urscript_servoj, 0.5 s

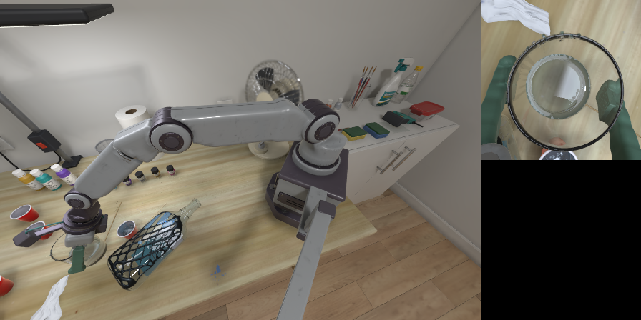R joints -42 80 47 16 23 -25, 480 470 73, 31 43 -85, 81 -59 0, 87. Camera 38 388 548, 32 -62 -71, -89 -46 0
servoj([-0.7400, 1.3904, 0.8159, 0.2829, 0.3949, -0.4304])
rq_move(34)

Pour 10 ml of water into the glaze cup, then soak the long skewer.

servoj([-0.7393, 1.4602, 0.7511, 0.2875, 0.3884, -0.4356])
rq_move(115)
